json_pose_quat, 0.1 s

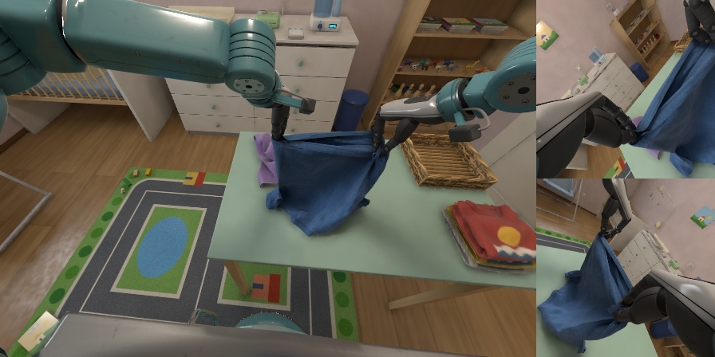R 484 -210 1065, 0 0 -100, 78 62 0, 0, tips 15 38 126, 21 52 126, 4 54 127. L 518 17 1065, 0 0 -100, -98 22 0, 0, tips 15 -40 125, 22 -53 126, 5 -51 126. Base. Camera 136 6 1377, 61 5 -79, 9 -100 0
{"right": {"position": [0.484, -0.210, 1.065], "rotation": [0.001, 0.436, 0.900, 0.000], "gripper": 0.000, "thumb": [0.015, 0.038, 0.126], "index": [0.021, 0.052, 0.126], "middle": [0.004, 0.054, 0.127]}, "left": {"position": [0.518, 0.017, 1.065], "rotation": [0.000, -0.625, 0.780, -0.002], "gripper": 0.000, "thumb": [0.015, -0.040, 0.125], "index": [0.022, -0.053, 0.126], "middle": [0.005, -0.051, 0.126]}, "base": [0.000, 0.000, 0.000]}

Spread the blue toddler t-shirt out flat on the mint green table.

{"right": {"position": [0.484, -0.212, 1.064], "rotation": [0.001, 0.441, 0.897, -0.002], "thumb": [0.017, 0.064, 0.116], "index": [0.020, 0.037, 0.120], "middle": [0.005, 0.044, 0.122]}, "left": {"position": [0.518, 0.018, 1.064], "rotation": [0.001, -0.626, 0.780, 0.001], "thumb": [0.018, -0.061, 0.117], "index": [0.020, -0.040, 0.120], "middle": [0.005, -0.043, 0.122]}}
